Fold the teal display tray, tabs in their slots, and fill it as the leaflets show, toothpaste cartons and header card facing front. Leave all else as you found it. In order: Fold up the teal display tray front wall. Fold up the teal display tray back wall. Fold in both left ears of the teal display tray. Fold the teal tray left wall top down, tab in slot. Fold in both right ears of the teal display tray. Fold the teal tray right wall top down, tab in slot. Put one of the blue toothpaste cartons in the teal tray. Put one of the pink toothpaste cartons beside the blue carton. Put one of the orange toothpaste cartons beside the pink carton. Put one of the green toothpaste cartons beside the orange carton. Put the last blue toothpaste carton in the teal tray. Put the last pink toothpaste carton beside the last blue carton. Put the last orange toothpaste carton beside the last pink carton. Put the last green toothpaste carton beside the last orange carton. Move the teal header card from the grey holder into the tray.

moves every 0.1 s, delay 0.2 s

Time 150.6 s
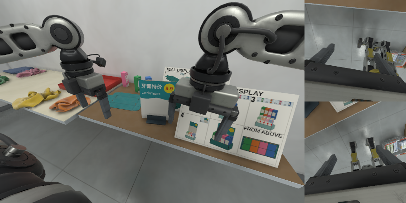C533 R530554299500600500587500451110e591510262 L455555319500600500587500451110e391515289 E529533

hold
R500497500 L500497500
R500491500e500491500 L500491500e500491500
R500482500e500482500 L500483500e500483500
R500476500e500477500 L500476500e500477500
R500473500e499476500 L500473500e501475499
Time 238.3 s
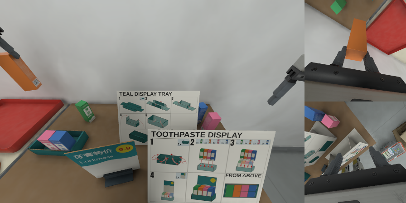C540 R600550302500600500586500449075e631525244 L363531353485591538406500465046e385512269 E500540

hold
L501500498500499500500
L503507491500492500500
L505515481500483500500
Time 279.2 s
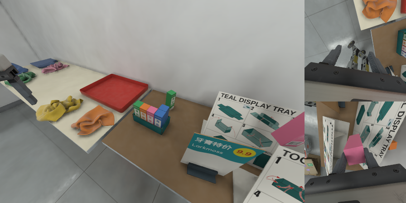C540 R615552299500600505492495600046e633530235 L406550303500600500587500550075e374524245 E500540

R460496534501459501500e491493543
R462496536501459501500
R464495538501459501500
R465496539501458501500
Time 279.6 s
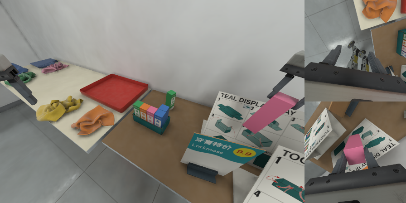C540 R598550313496600504435494576046e629528254 L406550303500600500587500550075e374524245 E500540

R467497542501458501500e478487542
R468497544501458501500e475481538
R470497546501458501500e470480538
R471500548501458501500e464484540
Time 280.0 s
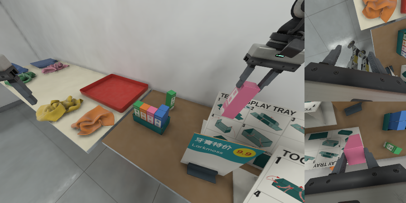C540 R585549329493600501405493532046e623525269 L406550303500600500587500550075e374524245 E500540

R474504551501459501500e458486540
R476509551501460501500e453491538
R481518545501466501500
R486524536501474501500
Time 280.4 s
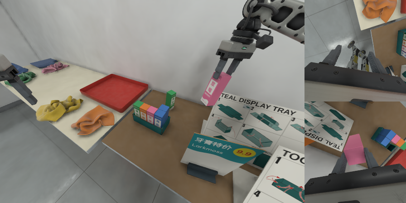C540 R573550350491600497405491471046e607518286 L406550303500600500587500550075e374524245 E500540

R494521521501485500500
R499514508501494500500
R501506501
R501502500500500500500
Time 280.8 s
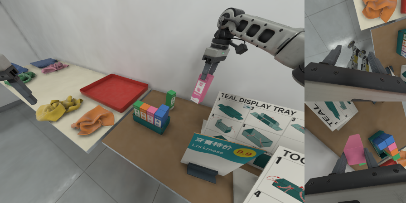C540 R568559362492600495419490442046e591520297 L406550303500600500587500550075e374524245 E500540

hold
hold
B500500502
B498500510
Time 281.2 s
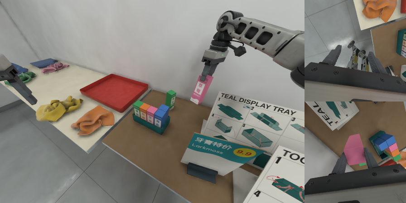C540 R568560362492600495420490441046e591520297 L406550303500600500587500550075e374524245 E500540

B495500525
L499500499 B492500542
R498498499 L498500498 B490499556
R498499500 B488499564
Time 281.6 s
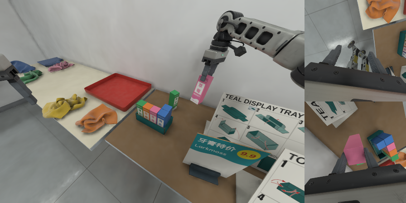C540 R568560362492600495419490442046e591520297 L406550302500600500587500550075e374524245 E500540

B487499568
L500500499 B487500568
R499499500 B489500563
B491499552
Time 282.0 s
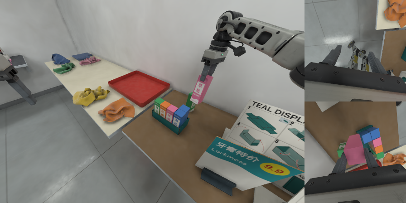C540 R567560363492600495419490442046e591520298 L406550302500600500587500550075e374524244 E500540

R501500500 B493499538
R503500500 L502499501 B496500522
hold
R501500500 L501500502
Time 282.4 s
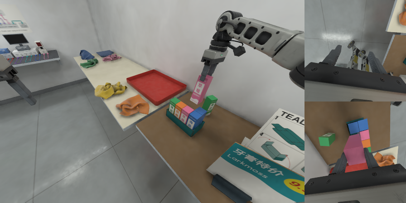C540 R567560363492600495419491442046e591520297 L406550302500600500587500550075e374524246 E500540

hold
hold
hold
hold
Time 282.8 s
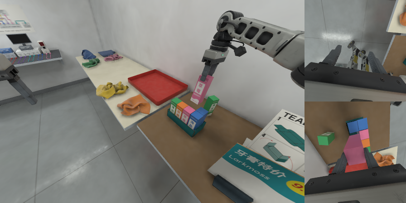C540 R568560362492600495419490442046e591520297 L406550303500600500587500550075e374524245 E500540

hold
hold
R501514499
R501529499500499500500
R501537499
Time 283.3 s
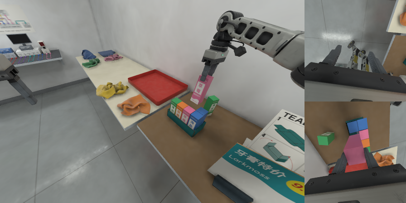C540 R568560362492600495419490442046e591520297 L406550303500600500587500550075e374524245 E500540

R500535498
R499535497
R499536497
R500535498
